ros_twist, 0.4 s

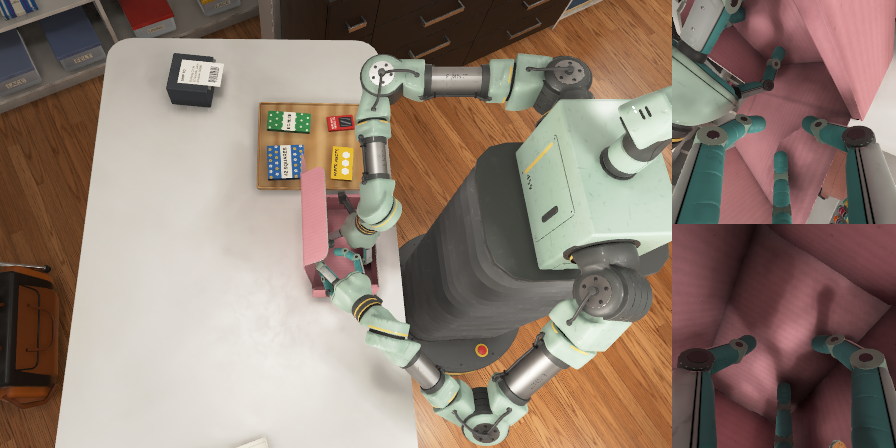R 457 -15 881, 18 0 -98, -98 0 -18, 72, tips 0 -44 147, 37 22 147, -38 22 146. L 524 62 994, 45 -78 -44, 20 56 -80, 48, tips 0 32 147, 28 -16 147, -26 -20 146. Base. Camera 605 391 2100, -9 -35 -93, -100 5 8

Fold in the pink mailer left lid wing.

right_twist: {linear: {x: 0.000, y: 0.000, z: 0.000}, angular: {x: 0.00, y: 0.00, z: 0.00}}
right_gripper: {position: 0.077}
right_thumb: {thumb_x: 0.000, thumb_y: 0.000, thumb_z: 0.000}
right_index: {index_x: 0.000, index_y: 0.000, index_z: 0.000}
right_middle: {middle_x: 0.000, middle_y: 0.000, middle_z: 0.000}
left_twist: {linear: {x: 0.005, y: -0.002, z: 0.000}, angular: {x: 0.00, y: 0.02, z: 0.02}}
left_gripper: {position: 0.050}
left_thumb: {thumb_x: 0.000, thumb_y: 0.000, thumb_z: 0.000}
left_index: {index_x: 0.000, index_y: 0.000, index_z: 0.000}
left_middle: {middle_x: -0.001, middle_y: -0.003, middle_z: 0.000}
cmd_vel: {linear: {x: 0.000, y: 0.000}, angular: {z: 0.000}}
